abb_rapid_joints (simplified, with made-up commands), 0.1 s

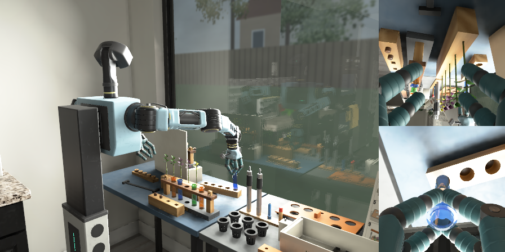R joints 86 28 -111 54 97 -64 -57, 620 -253 141, 10 -2 -99, 12 99 0, 0, tips 19 -5 131, 19 7 131, -19 3 130, -19 -3 130. L joints 83 83 -109 126 -71 37 37, 383 179 201, 15 -65 -74, 97 23 0, 39, tips 19 28 131, 19 -28 131, -19 -27 131, -19 27 131. Torso joints 805. Base. Camera -636 -1184 673, 69 70 -18, 71 -71 -2
T_ROB_R: MoveAbsJ [85.9,28.4,-111.2,54.0,97.4,-64.0,-57.1], v10, fine, tool0;
T_ROB_R: g_MoveTo 0.0;
T_ROB_R: Set_thumb [19.1,-4.8,130.9];
T_ROB_R: Set_index [18.6,6.6,131.3];
T_ROB_R: Set_middle [-18.6,3.0,129.6];
T_ROB_R: Set_ring [-18.6,-2.7,129.9];
T_ROB_L: MoveAbsJ [83.0,83.3,-108.6,125.7,-71.5,37.4,37.1], v10, fine, tool0;
T_ROB_L: g_MoveTo 39.1;
T_ROB_L: Set_thumb [18.6,27.7,131.3];
T_ROB_L: Set_index [18.6,-27.6,131.0];
T_ROB_L: Set_middle [-18.6,-27.0,131.1];
T_ROB_L: Set_ring [-18.6,27.1,131.1];
Set_torso [804.6];
Set_base [0.0,0.0,0.0];

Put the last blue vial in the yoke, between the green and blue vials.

T_ROB_R: MoveAbsJ [90.7,31.9,-111.0,60.9,97.8,-67.8,-55.0], v300, fine, tool0;
T_ROB_R: Set_thumb [18.9,3.6,127.3];
T_ROB_R: Set_index [18.6,-7.4,124.7];
T_ROB_R: Set_middle [-18.6,-6.3,125.3];
T_ROB_R: Set_ring [-18.6,7.8,124.6];
T_ROB_L: MoveAbsJ [82.8,83.2,-108.7,125.6,-71.5,37.2,37.0], v10, fine, tool0;
T_ROB_L: Set_thumb [18.6,27.5,131.9];
T_ROB_L: Set_index [18.6,-26.8,131.1];
T_ROB_L: Set_middle [-18.6,-26.9,130.9];
T_ROB_L: Set_ring [-18.6,27.0,130.8];
Set_torso [806.1];
